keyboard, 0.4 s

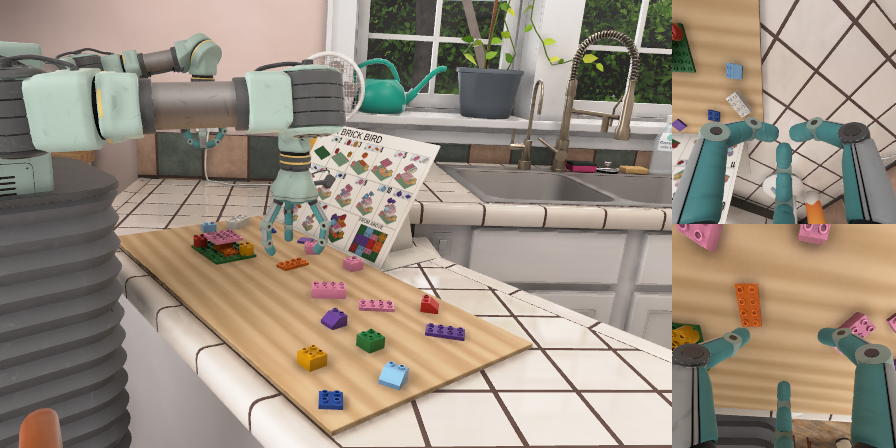R -68 359 1066, 0 100 0, 22 0 -97, 86, tips 0 -51 147, 44 26 147, -44 25 147. L -331 248 1475, 0 100 0, -94 0 35, 14, tips 0 15 133, 13 -8 133, -13 -7 132. Base. Camera 442, 1 28 96, 100 -5 0

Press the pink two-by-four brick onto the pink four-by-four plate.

R> d50 f19 s43 e7 x1 L> s1
